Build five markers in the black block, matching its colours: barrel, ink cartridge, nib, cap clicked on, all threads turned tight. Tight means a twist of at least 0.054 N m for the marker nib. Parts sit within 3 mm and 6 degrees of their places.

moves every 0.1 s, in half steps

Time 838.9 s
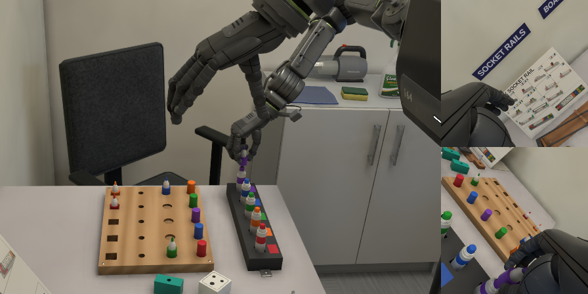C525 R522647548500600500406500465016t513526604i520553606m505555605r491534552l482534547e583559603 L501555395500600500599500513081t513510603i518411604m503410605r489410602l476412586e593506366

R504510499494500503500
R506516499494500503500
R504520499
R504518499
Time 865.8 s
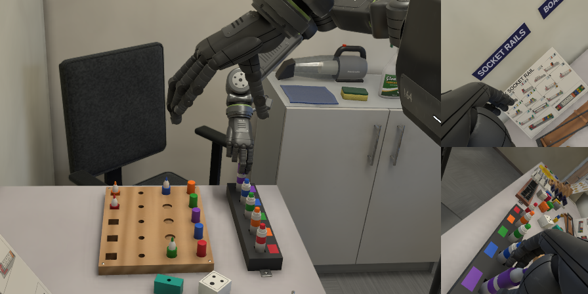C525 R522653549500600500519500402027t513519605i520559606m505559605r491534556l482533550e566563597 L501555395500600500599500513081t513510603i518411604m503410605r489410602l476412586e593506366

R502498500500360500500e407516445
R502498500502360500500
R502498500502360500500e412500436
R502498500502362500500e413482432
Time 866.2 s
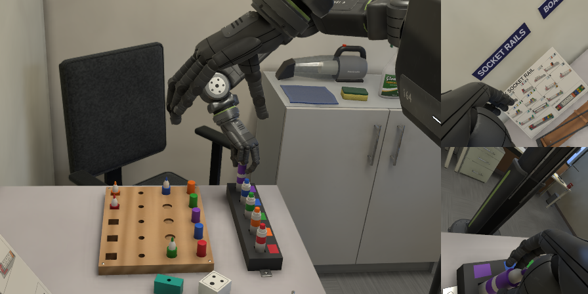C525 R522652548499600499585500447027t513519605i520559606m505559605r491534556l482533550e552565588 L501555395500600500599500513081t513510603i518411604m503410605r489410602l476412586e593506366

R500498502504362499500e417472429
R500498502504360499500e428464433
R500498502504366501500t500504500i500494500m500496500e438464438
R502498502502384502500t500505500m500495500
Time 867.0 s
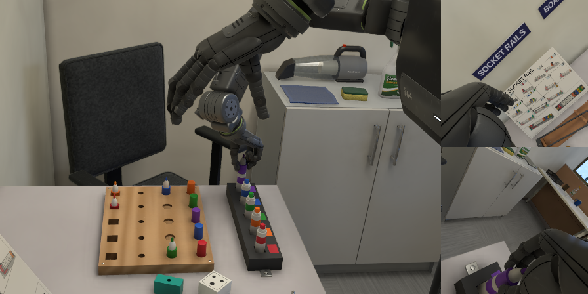C525 R522652548500600500580500560017t513524604i520553605m505554604r491534555l482533550e536557573 L501555395500600500599500513081t513510603i518411604m503410605r489410602l476412586e593505366

Rr500500497
Ri499493498l501500498
Ri499492498r500500498l501500498
Rr500500498
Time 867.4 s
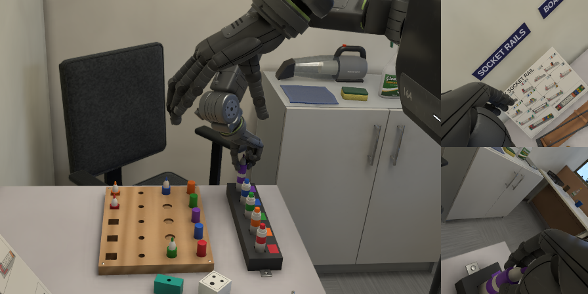C525 R522652548500600500580500560015t513526604i520553605m505553604r492534553l483533547e536557573 L501555395500600500599500513081t513510603i518411604m503410605r489410602l476412586e593505366

R502500502500516500500i499493498r500500498l500500498
R502500502500540500500t501509497i499494498r500500498l500500498
R502500502500574500500t501507498i499495498m500498499r500500498e513508516
R502500502500602500500i499495499r500500498l500501498
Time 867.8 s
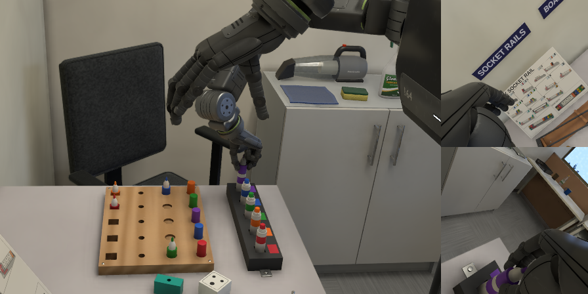C525 R522652548500600500587500549015t512525604i520552605m505553604r492534550l482533545e538558575 L501555395500600500599500513081t513510603i518411604m503410605r489410602l476412586e593505366

R502498500500620502500r500501498
R502498500500628500500t502512496i499493498m500495498e542510545
R502498502498630500500r500501499l500501499
R502500502498632500500t502512497r500501499
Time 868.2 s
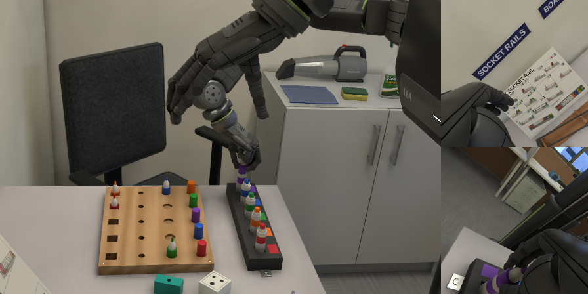C525 R522652548500600500598500482014t512525604i520552606m506553604r492534548l482534544e544560582 L501555395500600500599500513081t513510603i518411604m503410605r489410602l476412586e593505366

R502500502500632500500
R502498500500632500500t502513496i498493498m499494498e584514563
R502498500500632500500t503512496r500501499
R502498502498632502500t503511497i499494498m499495498
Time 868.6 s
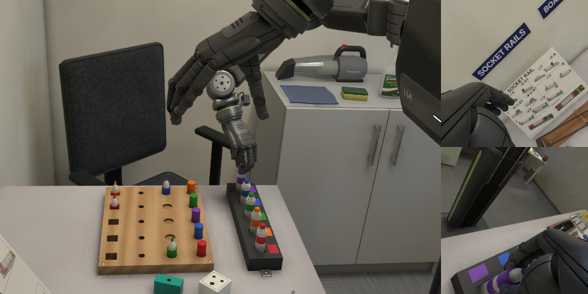C525 R522653548501600501549500413014t512526604i520552605m505553604r492535548l482535543e557561593 L501556395500600500599500513081t513510603i518411604m503410605r489410602l476412586e593506366

R502498502498632502500t503509498m500496499
R504498501498632502500t502509498i499495499
R504498499498616502500
R504498497498592502500t502508498i499496499m500497499
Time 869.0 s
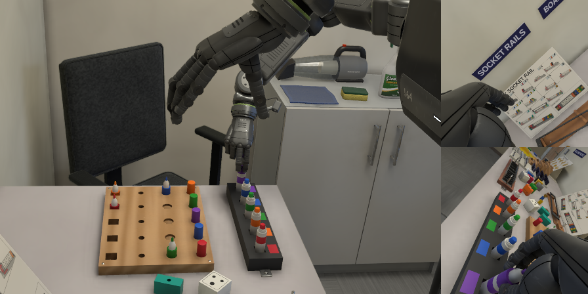C525 R522653549501600501484501401015t513525604i520552606m505553604r492536547l482535543e572560600 L501555395500600500599500513081t513510603i518411604m503410605r489410602l476412586e593506366

R502500498498572502500t501506499m500498500
R502500498500564500500t501504499i500497499r500500501l500500501
R502498498500560500500m500499499r500499502l500499502
R504498497498558500500t502503499i500499499m500499499r500499503l500499503
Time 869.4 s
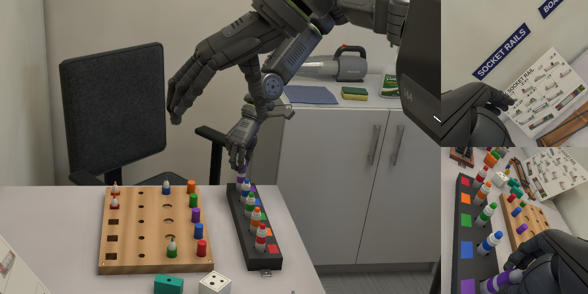C525 R522653549501600501439501421015t512525604i520551605m505553605r492536548l482534544e577559602 L501555395500600500599500513081t513510603i518411604m503410605r489410602l476412586e593506366

R504498497498558502500t501502500i500499500r500499503
R502498498498558502500t502504499m500498500r500499503l501500502
R500498498500558502500t502508498i499497500m500495499
R498498498500574502500t502512497i499495499m500494498r500500499l500500499
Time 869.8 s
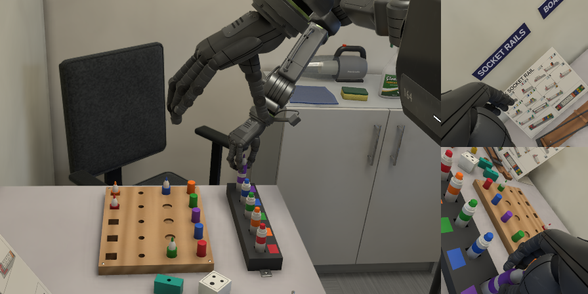C525 R522653549501600500416501445015t513525604i520551606m505554605r492534552l482534546e580560603 L501555395500600500599500513081t513510603i518411604m503410605r489410602l476412586e593506366

R498498498500598502500t501509498i499496499m500495498e489522494
R498496498499606504500t501505499i499499500m500496499r500500498l500500498
R500496500499596504500t501504499m500497499r500500499
R500496500498578502500t501502500i500501500m500498500
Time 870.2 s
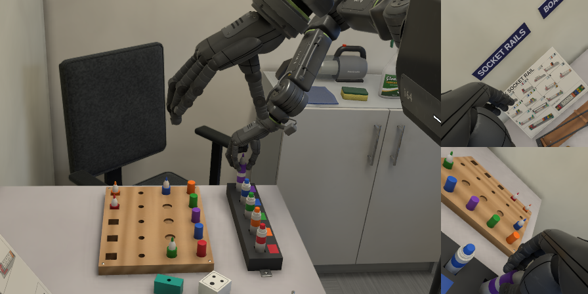C525 R522653548500600500400500497013t513526604i520549606m506555606r492534550l482534545e577564601 L501555395500600500599500513081t513510603i518411604m503410605r489410602l476412586e593506366

R500498502500562500500t500501500m500499500r500500501l500500501
R502500502500546500500t500499500i501502500m500501500
R502500500502532500500t500498500m500501499
R504500499502520500500t500497500i500503500m500502499
